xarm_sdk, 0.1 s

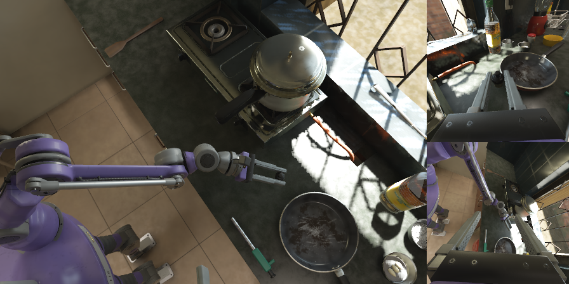R 341 -252 538, 33 74 -58, 91 -9 41, 80. L 679 -162 151, 66 -66 -36, -71 -71 0, 27. Camera 440 -264 1033, 15 33 -93, 82 -57 -8
right.set_servo_cartesian([341.4, -252.4, 538.5, 144.9, -44.6, 110.9])
right.set_gripper_position(850)
left.set_servo_cartesian([679.4, -162.4, 150.7, 179.5, -68.6, -44.6])
left.set_gripper_position(289)

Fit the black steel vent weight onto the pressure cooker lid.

right.set_servo_cartesian([340.4, -252.4, 538.8, 144.9, -44.5, 110.9])
left.set_servo_cartesian([671.5, -145.8, 201.0, 180.5, -69.0, -42.3])
left.set_gripper_position(4)
